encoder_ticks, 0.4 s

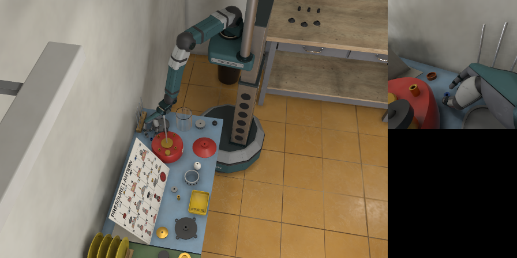R joints -61 78 86 -41 59, 351 592 30, -21 68 -71, 95 30 0, 13, tips 15 27 124, 15 66 125, 6 43 75. Torso joints 785. Base. Camera -226 1664 1763, 17 -56 -81, -96 -29 0
1358,2941,3031,1587,2720,13,15,27,124,15,66,125,6,43,75,785,0,0,2048

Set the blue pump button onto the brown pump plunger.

1354,2976,2989,1594,2719,13,15,27,124,15,66,125,6,43,74,785,0,0,2048
